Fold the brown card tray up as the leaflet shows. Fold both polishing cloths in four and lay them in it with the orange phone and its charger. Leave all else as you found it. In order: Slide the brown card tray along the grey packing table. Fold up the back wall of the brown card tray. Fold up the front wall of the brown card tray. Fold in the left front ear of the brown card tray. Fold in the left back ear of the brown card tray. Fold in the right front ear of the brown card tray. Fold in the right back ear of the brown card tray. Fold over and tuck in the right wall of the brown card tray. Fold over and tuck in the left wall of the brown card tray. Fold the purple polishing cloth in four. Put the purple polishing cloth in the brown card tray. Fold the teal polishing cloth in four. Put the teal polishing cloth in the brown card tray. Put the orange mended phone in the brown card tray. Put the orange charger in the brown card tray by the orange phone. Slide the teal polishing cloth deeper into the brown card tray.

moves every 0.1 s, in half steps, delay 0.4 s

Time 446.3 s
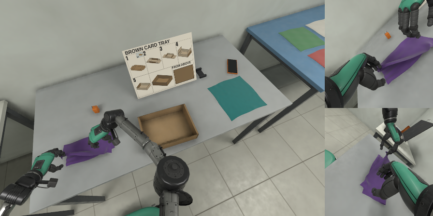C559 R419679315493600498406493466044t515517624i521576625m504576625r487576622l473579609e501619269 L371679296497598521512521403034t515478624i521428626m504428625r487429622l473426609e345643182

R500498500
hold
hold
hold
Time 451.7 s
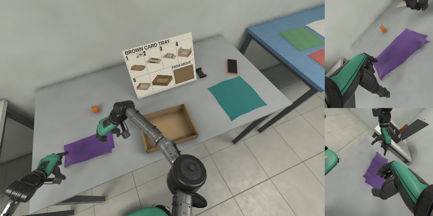C559 R434667320495600498405495469044t515517624i521576625m504576625r487576622l473579609e514614269 L376681292499600507517507402071t515512623i515396624m506456574r490460566l479461560e348644187

R584494525 L542494535
R588492527500504500500 L543492538500496500500
R591494526 L543492540499496502500e533492549
R589492525499502497500 L545492538497496501500
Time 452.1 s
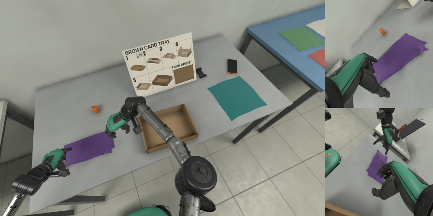C559 R447666323495600499405495470044t515517624i521576625m504576625r487576622l473579609e521612267 L382680298499600506520506402071t515512623i515396624m506456574r490460566l479461560e354644194

R586494526499502497500 L543492538498496499500
R582492527 L540492534500496500500
R575494522501502498500 L537494533500496500500
R564494518501502498500 L532496527500496500500
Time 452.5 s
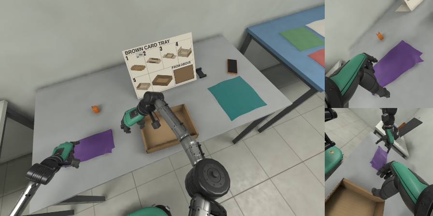C559 R465664329495600499404495472044t515517624i521576625m504576625r487576622l473579609e527610265 L391678305499600505523505403071t515512623i515396624m506456574r490460566l479461560e361643204

R552494515e504486501 L526496523
R531496509 L515498512500498500500
L507496505
hold
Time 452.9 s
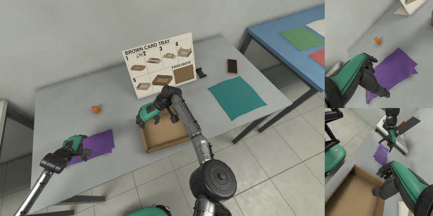C559 R481663333496600499404496473044t515517624i521576625m504576625r487576622l473579609e529609265 L399677312499600504525504403071t515512623i515396624m506456574r490460566l479461560e369641211

hold
hold
hold
hold
